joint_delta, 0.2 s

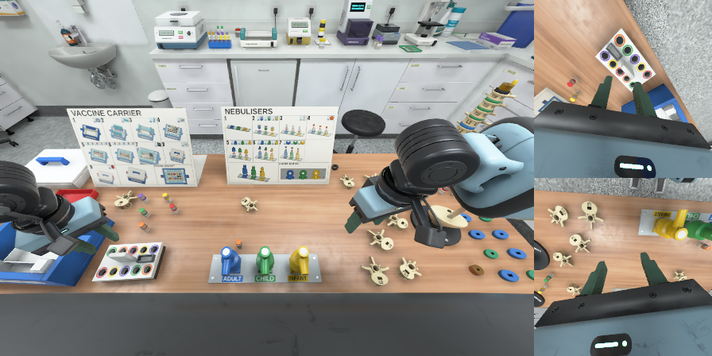R joints 103 56 -78 136 90 -96 63, 346 -217 221, 0 1 -100, -28 96 1, 60. L joints 126 90 -112 135 -96 84 -97, 320 389 172, 0 0 -100, -62 79 0, 38. Torso joints 444. Base. Head 0 50. Camera 169 0 592, 64 0 -77, 0 -100 0

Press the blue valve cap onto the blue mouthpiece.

done
